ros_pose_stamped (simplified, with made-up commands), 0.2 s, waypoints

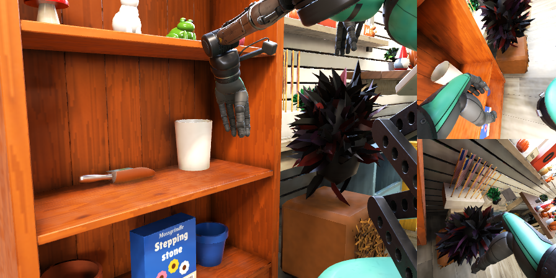R 505 77 769, 0 0 -100, 100 0 0, 96, tips 15 -12 123, 21 106 124, 4 106 125, -13 107 122, -28 104 102. L 266 400 555, -14 -12 -98, -98 18 11, 52, tips 15 -14 124, 21 -81 126, 4 -81 125, -12 -82 122, -27 -83 109. Camera -580 473 660, 99 1 -15, 1 -100 -1
right_pose: {position: {x: 0.5052, y: 0.0770, z: 0.7695}, orientation: {x: -0.707, y: -0.707, z: 0.000, w: 0.000}}
right_gripper: {position: 0.0960}
right_thumb: {thumb_x: 0.0149, thumb_y: -0.0120, thumb_z: 0.1231}
right_index: {index_x: 0.0211, index_y: 0.1056, index_z: 0.1242}
right_middle: {middle_x: 0.0039, middle_y: 0.1063, middle_z: 0.1253}
right_ring: {ring_x: -0.0126, ring_y: 0.1067, ring_z: 0.1216}
right_little: {little_x: -0.0282, little_y: 0.1044, little_z: 0.1022}
left_pose: {position: {x: 0.2662, y: 0.4003, z: 0.5546}, orientation: {x: 0.639, y: -0.764, z: 0.001, w: 0.091}}
left_gripper: {position: 0.0523}
left_thumb: {thumb_x: 0.0152, thumb_y: -0.0136, thumb_z: 0.1243}
left_index: {index_x: 0.0209, index_y: -0.0806, index_z: 0.1256}
left_middle: {middle_x: 0.0041, middle_y: -0.0812, middle_z: 0.1254}
left_ring: {ring_x: -0.0124, ring_y: -0.0818, ring_z: 0.1216}
left_little: {little_x: -0.0274, little_y: -0.0831, little_z: 0.1092}

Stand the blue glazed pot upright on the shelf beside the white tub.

right_pose: {position: {x: 0.5050, y: 0.0772, z: 0.7689}, orientation: {x: -0.707, y: -0.707, z: 0.000, w: 0.000}}
left_pose: {position: {x: 0.2685, y: 0.3997, z: 0.5413}, orientation: {x: 0.640, y: -0.763, z: 0.002, w: 0.090}}
left_gripper: {position: 0.0509}
left_thumb: {thumb_x: 0.0152, thumb_y: -0.0146, thumb_z: 0.1243}
left_index: {index_x: 0.0209, index_y: -0.0793, index_z: 0.1256}
left_middle: {middle_x: 0.0041, middle_y: -0.0814, middle_z: 0.1253}
left_ring: {ring_x: -0.0124, ring_y: -0.0778, ring_z: 0.1216}
left_little: {little_x: -0.0274, little_y: -0.0791, little_z: 0.1092}
